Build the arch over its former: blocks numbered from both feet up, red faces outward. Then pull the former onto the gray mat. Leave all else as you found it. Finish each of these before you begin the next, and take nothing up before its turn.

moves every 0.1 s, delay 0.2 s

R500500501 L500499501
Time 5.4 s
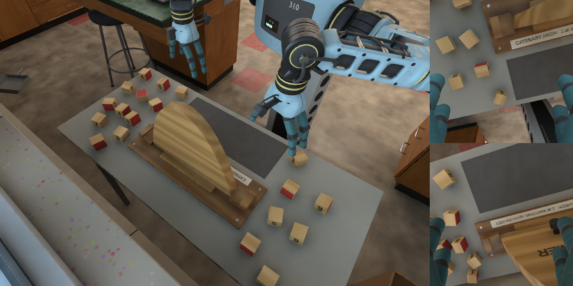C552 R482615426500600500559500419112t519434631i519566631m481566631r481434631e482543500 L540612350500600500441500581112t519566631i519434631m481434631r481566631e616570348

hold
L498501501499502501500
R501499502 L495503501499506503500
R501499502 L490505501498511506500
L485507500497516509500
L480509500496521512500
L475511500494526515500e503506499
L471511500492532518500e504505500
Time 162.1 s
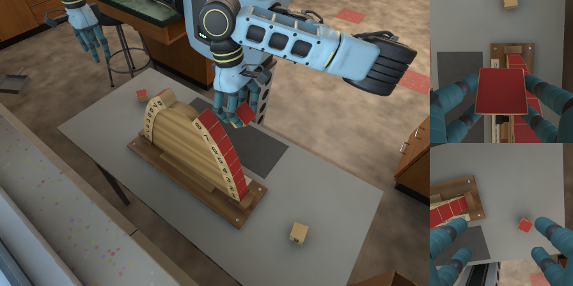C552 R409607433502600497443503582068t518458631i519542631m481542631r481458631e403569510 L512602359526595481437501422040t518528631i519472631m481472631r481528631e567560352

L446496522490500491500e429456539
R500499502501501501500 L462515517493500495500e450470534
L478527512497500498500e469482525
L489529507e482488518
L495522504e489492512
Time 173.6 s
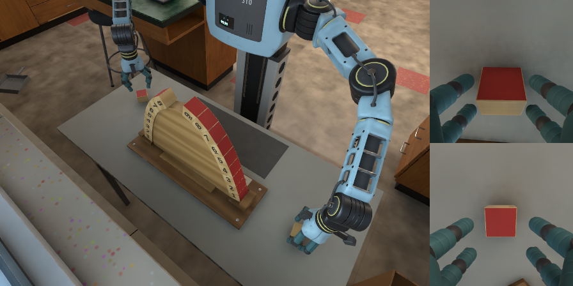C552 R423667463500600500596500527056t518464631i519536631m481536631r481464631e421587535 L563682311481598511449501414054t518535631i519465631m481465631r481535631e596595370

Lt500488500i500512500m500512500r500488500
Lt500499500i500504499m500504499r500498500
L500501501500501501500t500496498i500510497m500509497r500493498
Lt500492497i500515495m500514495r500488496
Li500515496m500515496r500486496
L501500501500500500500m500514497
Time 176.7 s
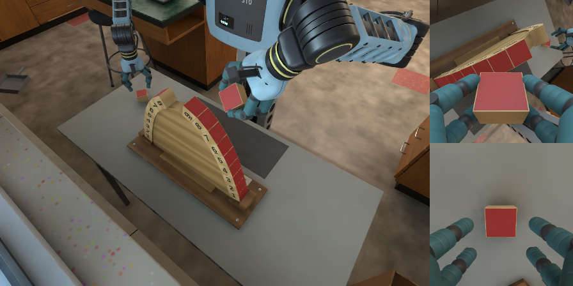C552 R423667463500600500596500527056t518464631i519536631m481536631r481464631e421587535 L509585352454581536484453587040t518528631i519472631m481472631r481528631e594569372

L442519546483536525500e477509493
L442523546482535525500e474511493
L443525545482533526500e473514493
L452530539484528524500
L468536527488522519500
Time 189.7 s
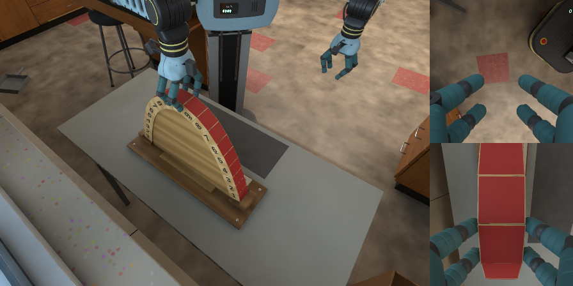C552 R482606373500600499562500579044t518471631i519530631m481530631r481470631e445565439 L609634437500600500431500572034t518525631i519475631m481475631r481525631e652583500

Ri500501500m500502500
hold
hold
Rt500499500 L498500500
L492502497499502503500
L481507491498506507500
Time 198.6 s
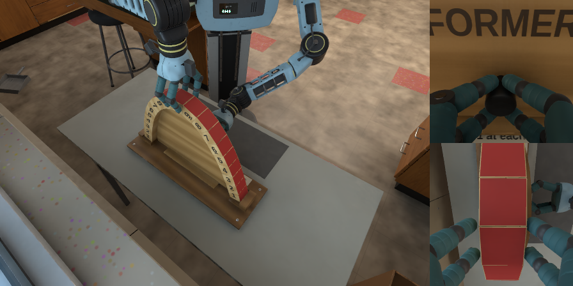C552 R482606373501600499562500579048t518468630i519532631m481532631r481468631e444565439 L494667387438517423422500563003t519508630i519489630m481490631r481510630e592623454

L506499507
L506499507
L506499507
L506499507
L505499508
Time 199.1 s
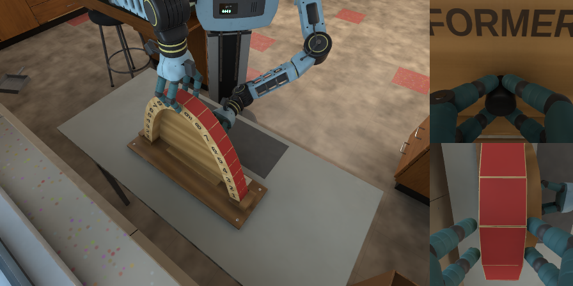C552 R482606373501600499562500579048t518468630i519532631m481532631r481468631e444565439 L496667390438517423422500563003t519508630i519489630m481489631r481510630e595623455

L505499508
L505499507
L506499507
L505499506
hold
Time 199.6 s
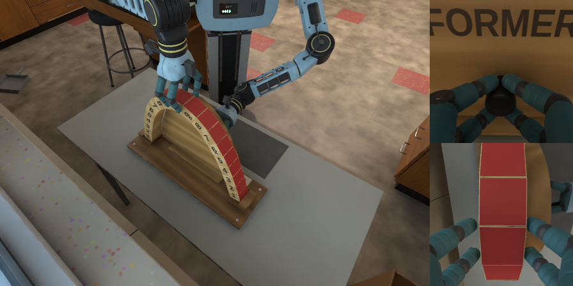C552 R482606373501600499562500579048t518468630i519532631m481532631r481468631e444565439 L498667392438517423422500563003t519508630i519489630m481489631r481510630e597623455

hold
hold
R501498502t500494500i500506500m500506499r500493500 L505499506t499490496i500516493m500518491r500483492
R501495502t500490500i500510500m500510499r500490500 L509499511t499487494i500520490m500522488r500479489
R501491502t500491501m500509500 L515499518m500523487
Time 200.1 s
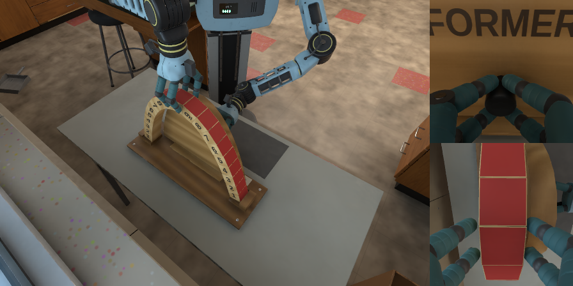C552 R482606373501600499562500579050t518467630i519533631m481533631r481467631e444565439 L499667393438517423422500563002t519508630i519489630m481490631r481510630e599623456

R502486502 L518499523t499487493i500521489r500479488
R501478502499500500500 L521499527
R498470505 L522499529
R487468513 L523500529
R475471523 L522501529
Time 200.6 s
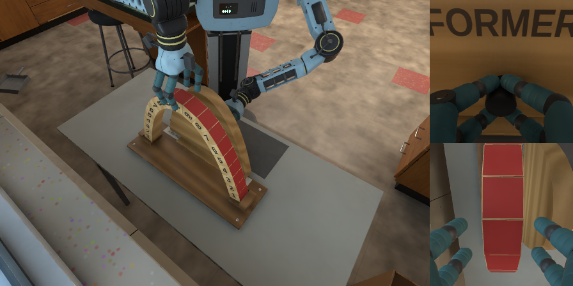C552 R481599373501600499562500579068t518458631i519541631m481542631r481459631e446563440 L506667402439517423422500562000t520506629i519491630m481490631r481509630e607623458

R464476531 L521503527
R458479535 L520503527
R456482536 L520504525
R456483536 L520503525
R461484534e469498526 L519503524
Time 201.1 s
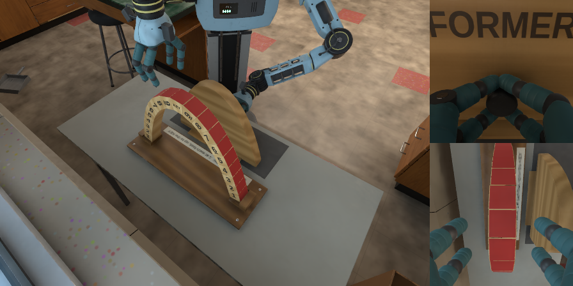C552 R468589384501600498562501579068t518458631i519542631m481542631r481459631e431560448 L515668413439518423422500562000t520504628i519492629m481491630r481510630e616623464

R466486530e475495526 L517503522
R474489523e483495520 L514502518
R481493517 L511502514
R490496510 L507501509
hold
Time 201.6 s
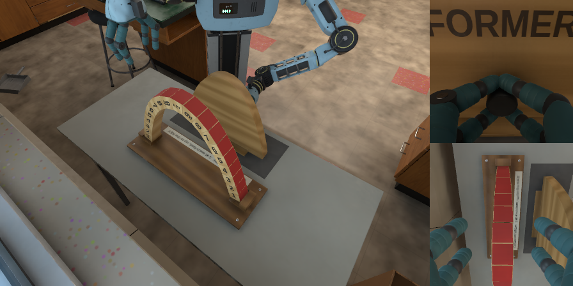C552 R454584395501600498562501579068t518458631i519542631m481542631r481459631e420559458 L521669422438517423422500563000t520504628i519492629m481491630r481510630e623624468

hold
R500499502
hold
hold
hold
hold
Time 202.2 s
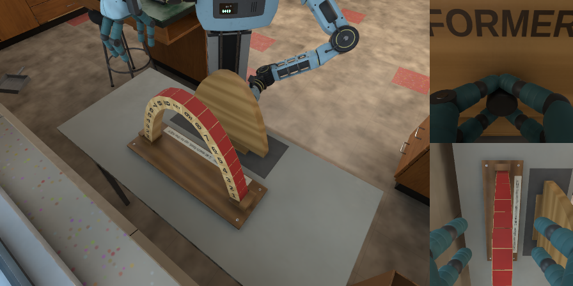C552 R452584396501600499562501579068t518458631i519542631m481542631r481459631e420559459 L522669422438516423422500563000t520504628i519492629m481491630r481510630e623624469

R502498502
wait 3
Lt499491496i500518490m500521488
L502499502t499500500i500509496m500511494r500488494
L503499504t499516503i500490501m500492500r500508500
L505498507t499523504i500477502m500477501r500521501
L509497512t498528503i500473502m500475501r500523500
L514495517t498520501i500478501m500479501r500520500
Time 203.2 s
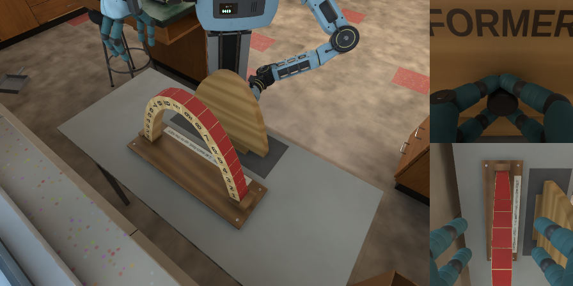C552 R453583396501600499562501579068t518458631i519542631m481542631r481459631e420559459 L523669423438517423422500562005t520510629i519490629m481489630r481513631e624623469

L519489523t499509500i500490500m500491500r500509500
L522483527i500497500
L522479528i500501500r500499500
L520479526r500499500
L516482520499500501500
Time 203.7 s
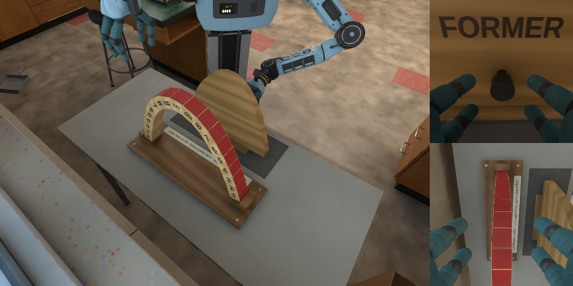C552 R453583396501600499562501579068t518458631i519542631m481542631r481459631e420559459 L529665431438518423422500563052t518534631i519466631m481466631r481534631e632620475

R501500501 L512487515e512490509
L507492509
hold
hold
hold
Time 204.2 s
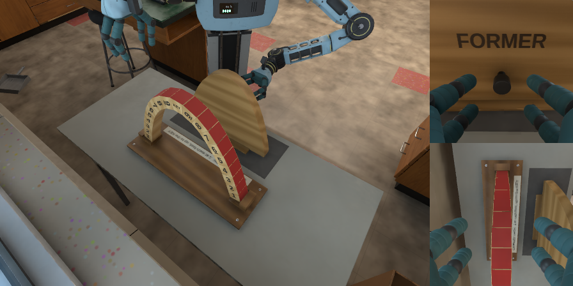C552 R453583396501600499562501579068t518458631i519542631m481542631r481459631e420559459 L535659438438517423422500563051t519534631i519467631m481467631r481533631e637616479

hold
hold
L500500500
hold
hold
L500500501
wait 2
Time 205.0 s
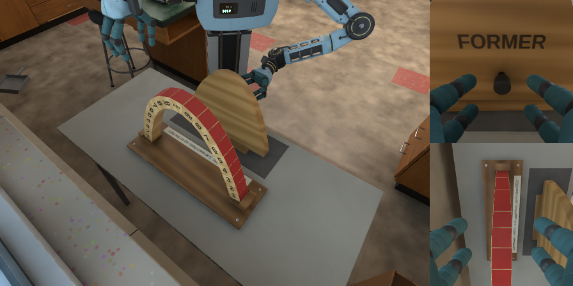C552 R453583396501600499562501579068t518458631i519542631m481542631r481459631e420559459 L535659438438517423422500562051t519534631i519467631m481467631r481533631e637616479

hold
hold
hold
hold
hold
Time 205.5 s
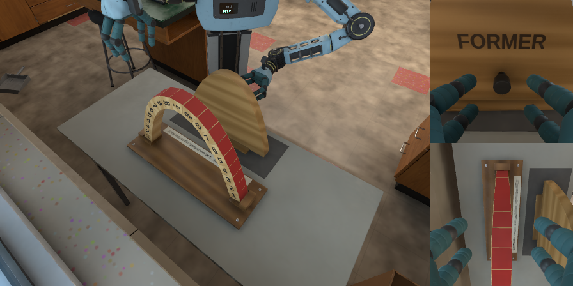C552 R453583396501600499562501579068t518458631i519542631m481542631r481459631e420559459 L535659438438517423422500562051t519534631i519467631m481467631r481533631e637616479

done
